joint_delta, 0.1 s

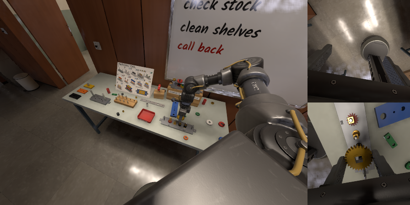R joints 91 59 -122 106 -60 -8 -86, 433 -433 125, 1 0 -100, 65 -76 0, 56. L joints -27 138 29 106 -69 37 136, 465 430 470, 0 0 -100, 0 -100 0, 110. Torso joints 906. Base. Head -28 46. Camera 120 -37 753, 62 -33 -72, -47 -88 0

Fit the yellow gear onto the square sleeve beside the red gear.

R485499499494513492501490 L499500500500500500500500 B500500500
